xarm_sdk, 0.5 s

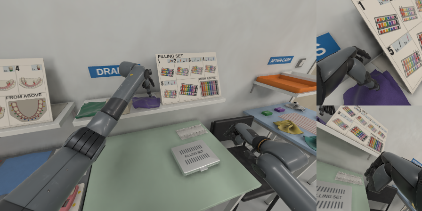R 567 -344 1040, 56 20 -80, 82 -3 57, 0, tips 24 43 81, 23 47 124, 6 44 75, -13 40 67. L 819 48 1177, 18 -34 -92, -97 6 -22, 58, tips 17 4 124, 28 -97 125, 6 -44 75, -13 -40 67. Base. Head 0 30. Camera 141 0 1452, 87 0 -50, 0 -100 0
right.set_servo_cartesian([566.8, -343.6, 1040.2, 144.6, -10.7, 95.4])
right.set_gripper_position(0)
right.move_thumb(23.5, 43.1, 80.8)
right.move_index(23.5, 46.8, 123.6)
right.move_middle(5.6, 44.0, 75.2)
right.move_ring(-13.1, 40.5, 67.2)
left.set_servo_cartesian([818.9, 48.0, 1177.1, -166.8, -18.7, -97.9])
left.set_gripper_position(511)
left.move_thumb(17.1, 3.9, 124.2)
left.move_index(28.1, -96.7, 125.4)
left.move_middle(5.6, -44.1, 75.2)
left.move_ring(-13.1, -39.8, 67.0)
base.move(0.0, 0.0, 0.0)
head.move(0.1, 29.9)

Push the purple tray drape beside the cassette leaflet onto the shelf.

right.set_servo_cartesian([566.7, -343.6, 1040.2, 144.6, -10.7, 95.4])
right.move_thumb(23.4, 44.0, 80.8)
right.move_index(23.4, 47.7, 123.6)
right.move_middle(5.6, 43.9, 75.4)
right.move_ring(-12.9, 40.1, 67.9)
left.set_servo_cartesian([804.4, 39.6, 1172.5, -173.9, -20.4, -97.1])
left.set_gripper_position(418)
left.move_thumb(17.2, -3.3, 123.8)
left.move_index(27.8, -87.9, 125.1)
left.move_middle(5.6, -43.1, 75.1)
left.move_ring(-13.1, -40.3, 66.3)
